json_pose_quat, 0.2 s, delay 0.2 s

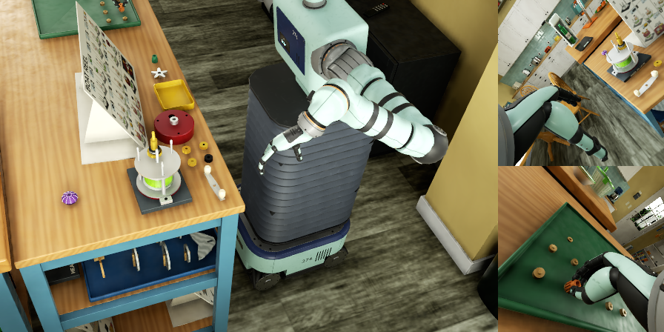R 465 -667 35, 0 0 -100, 94 -35 0, 7, tips 13 30 103, 20 50 105, 5 49 104. L 356 447 249, 0 0 -100, -100 0 0, 81, tips 13 10 103, 18 -89 104, 3 -90 105. Base. Camera 842 1216 1188, -32 -61 -73, -92 39 8
{"right": {"position": [0.465, -0.667, 0.035], "rotation": [0.001, -0.821, -0.570, -0.001], "gripper": 0.007, "thumb": [0.013, 0.030, 0.103], "index": [0.020, 0.050, 0.105], "middle": [0.005, 0.049, 0.104]}, "left": {"position": [0.356, 0.447, 0.249], "rotation": [0.001, 0.707, -0.707, 0.000], "gripper": 0.081, "thumb": [0.013, 0.010, 0.103], "index": [0.018, -0.089, 0.104], "middle": [0.003, -0.090, 0.105]}, "base": [0.000, 0.000, 0.000]}

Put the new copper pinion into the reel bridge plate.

{"right": {"position": [0.466, -0.656, 0.077], "rotation": [-0.001, -0.816, -0.577, -0.001], "gripper": 0.000, "thumb": [0.015, 0.046, 0.097], "index": [0.018, 0.039, 0.101], "middle": [0.004, 0.041, 0.100]}}
